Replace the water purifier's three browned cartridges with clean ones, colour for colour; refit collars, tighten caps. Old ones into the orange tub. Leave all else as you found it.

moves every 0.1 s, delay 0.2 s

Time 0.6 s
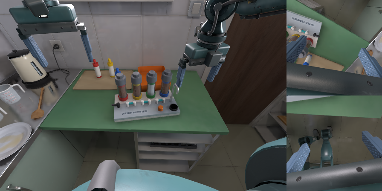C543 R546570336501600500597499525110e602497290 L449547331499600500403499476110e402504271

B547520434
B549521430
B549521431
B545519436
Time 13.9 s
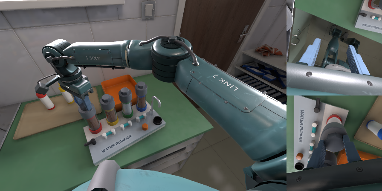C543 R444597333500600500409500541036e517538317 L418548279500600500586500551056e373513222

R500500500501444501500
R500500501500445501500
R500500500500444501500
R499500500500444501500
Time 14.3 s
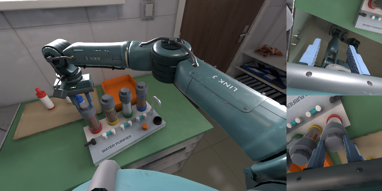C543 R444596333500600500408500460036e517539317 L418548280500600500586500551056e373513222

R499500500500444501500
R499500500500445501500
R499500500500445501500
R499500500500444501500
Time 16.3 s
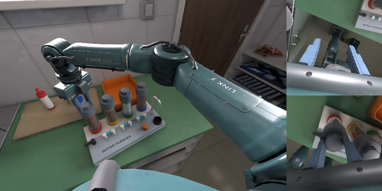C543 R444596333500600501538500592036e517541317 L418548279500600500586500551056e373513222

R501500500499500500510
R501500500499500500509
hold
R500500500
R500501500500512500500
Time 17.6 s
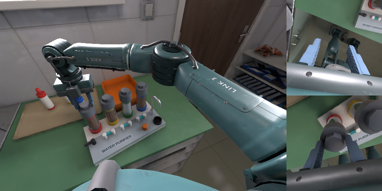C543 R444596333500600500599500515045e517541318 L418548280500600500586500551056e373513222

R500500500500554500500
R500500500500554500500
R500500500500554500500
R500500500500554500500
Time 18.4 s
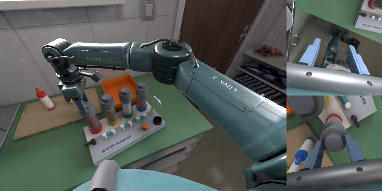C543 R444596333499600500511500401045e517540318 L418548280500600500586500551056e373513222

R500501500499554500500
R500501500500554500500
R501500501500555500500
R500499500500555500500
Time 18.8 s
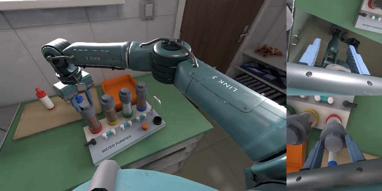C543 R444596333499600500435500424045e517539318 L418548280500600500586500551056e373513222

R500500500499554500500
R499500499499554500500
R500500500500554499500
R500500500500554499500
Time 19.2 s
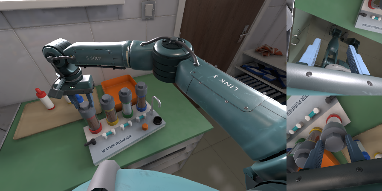C543 R444596333499600500400499494045e518538318 L418548280500600500586500551056e373513222

R500500500500554500500
R500500500500543500500
R500500500499521500500
hold
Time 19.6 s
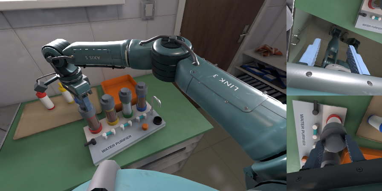C543 R444596333500600500427500568045e517537317 L418548280500600500586500551056e373513222

R500500500500500500500
R500500500500500500460
R500500500500500500460
R500500500500500500461
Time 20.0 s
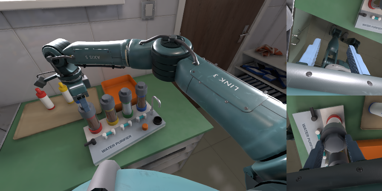C543 R444596333500600500441500581045e517537317 L418548279500600500586500551056e373513222

hold
R500500500500488500500
R500500500500466500500
R500500500501451500500
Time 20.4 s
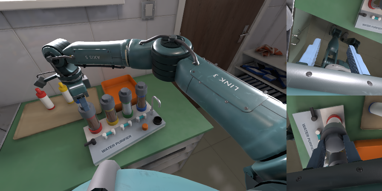C543 R444596333500600500441500581037e517537317 L418548280500600500586500551056e373513222

R500500500501446500500
R500500501501446501500
R500500501500446501500
R500500501501446501500
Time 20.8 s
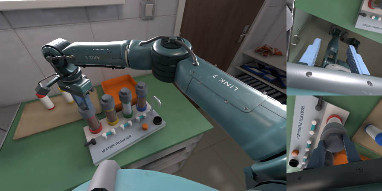C543 R444596333500600500405500531037e517538317 L418548279500600500586500551056e373513222

R499500501501445501500
R499500501500445501500
R499500501500446501500
R499500501500446501500
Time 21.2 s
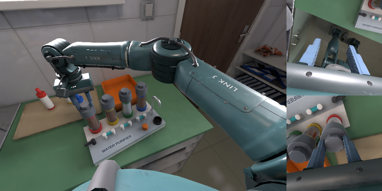C543 R444596333501600500412500452037e517539317 L418548280500600500586500551056e373513222

R499500501500445501500
R499500500500445501500
R499500500500446501500
R499500500500446501500
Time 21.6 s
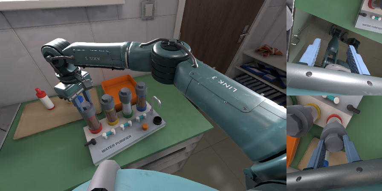C543 R444596333501600500474500403037e517539317 L418548280500600500586500551056e373513222

R499500500500446501500
R499500500500445501500
R499500500500445501500
R499500500500446501500
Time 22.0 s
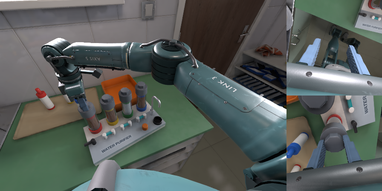C543 R444596333500600501551500414037e517540317 L418548280500600500586500551056e373513222

R499500500500446501500
R499500500500445501500
R499500500500445500500
R499500500500446500500
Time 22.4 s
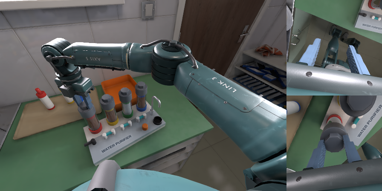C543 R444596333500600501598500478037e517540318 L418548280500600500586500551056e373513222

R499500500500446501500
R499500500500445500500
R499500500500445500500
R500500500500458501500
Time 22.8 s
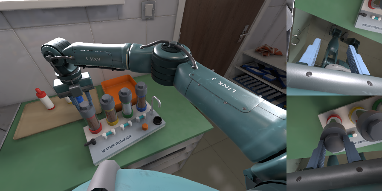C543 R444596333500600501583500556037e517541318 L418548280500600500586500551056e373513222

R500500500500479500500
hold
hold
R500501500500501500510
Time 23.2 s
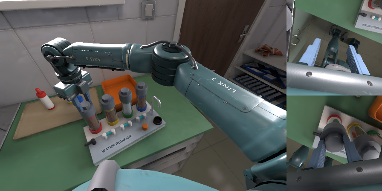C543 R444596333500600500538500592037e517541317 L418548280500600500586500551056e373513222

R500501500500501500509
hold
hold
R500500500500503500500
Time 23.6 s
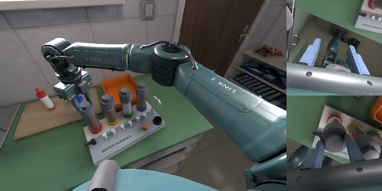C543 R444596333500600500538500592046e517541318 L418548280500600500586500551056e373513222

R500500500499522500500
R500500500499543500500
R500500500500552500500
R500499500500554500500
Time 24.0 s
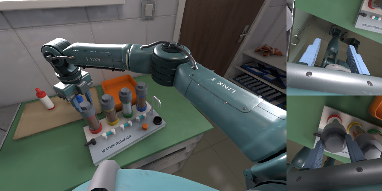C543 R444596333500600500550500587046e517541317 L418548280500600500586500551056e373513222

R500499500500555500500
R500500500500555500500
R500500500499554500500
R500500500499554500500
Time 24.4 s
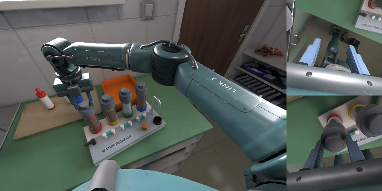C543 R444596333500600500597500525046e517541318 L418548280500600500586500551056e373513222

R500500501500554499500
R500500500500554499500
R500500500500555500500
R500500500500555500500
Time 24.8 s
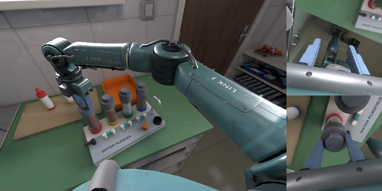C543 R443596333500600500585500447046e517540317 L418548279500600500586500551056e373513222

R500500500500554500500
R500500500500554500500
R500500500499554500500
R500500500499554500500
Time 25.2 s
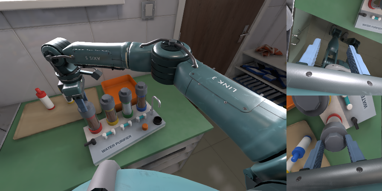C543 R443596333500600500520500402046e517540317 L418548279500600500586500551056e373513222

R500500500500554500500
R500500500500555499500
R500500500500555499500
R500500500500554500500
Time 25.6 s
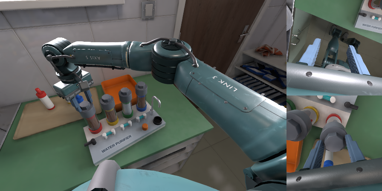C543 R444596333499600500443499418046e517539317 L418548279500600500586500551056e373513222

R500500500500554500500
R500500500500554500500
R500500500500554500500
R500500500499555500500
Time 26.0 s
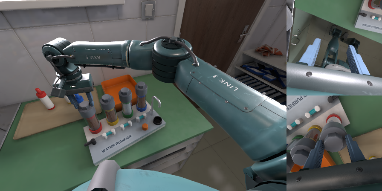C543 R444596333500600500401500484046e517538317 L418548280500600500586500551056e373513222

R500500500499555500500
R500500500499550499460
R500500499500532499460
R500500500500512500460
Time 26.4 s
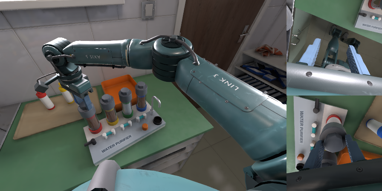C543 R444596333499600500421500561046e517537317 L418548279500600500586500551056e373513222

R499500500500502501490
R499500500500496501490
R499500500500477500490
R499499500501457501500
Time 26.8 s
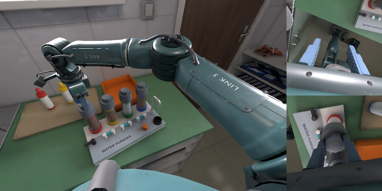C543 R444596333500600500441500581037e517537317 L418548280500600500586500551056e373513222

R499499500500447501500
R499499500500445501500
R499499500500446501500
R499500500500446501500
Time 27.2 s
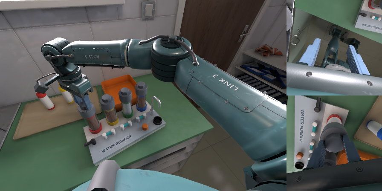C543 R444596333501600499408501540037e517538317 L418548279500600500586500551056e373513222

R499500500500445502500
R499500500500445502500
R499500500500446502500
R499500500500446502500
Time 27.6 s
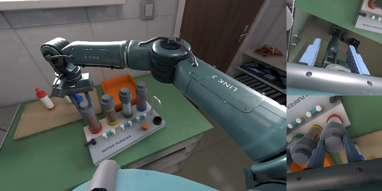C543 R444596333501600500408501461037e516538317 L418548280500600500586500551056e373513222

R499500500499445502500
R500500501499445501500
R499500500500446501500
R499500500500446501500
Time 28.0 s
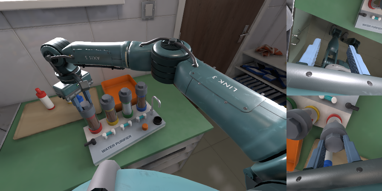C543 R444596333500600500464500407037e517539317 L418548280500600500586500551056e373513222

R500500500500446501500
R500499500500446501500
R500499500500445501500
R500500500500445500500
